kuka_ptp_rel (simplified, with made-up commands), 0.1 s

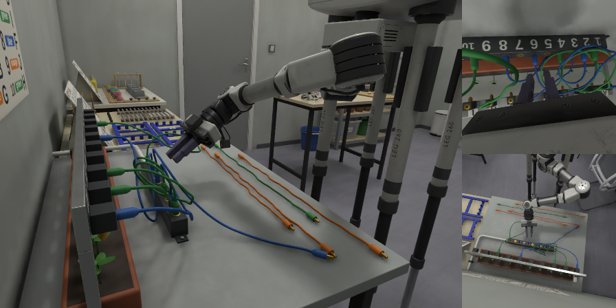R joints -54 103 105 134 -33 -79 68, 757 -25 107, 80 17 -57, -25 96 -8, 21. Torso joints 602. Base. Camera 950 688 370, -42 -84 -33, -90 44 3

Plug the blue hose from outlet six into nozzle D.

PTP_REL {A1 -1.12, A2 -1.68, A3 -4.65, A4 -0.77, A5 -5.15, A6 -3.06, A7 -5.01}
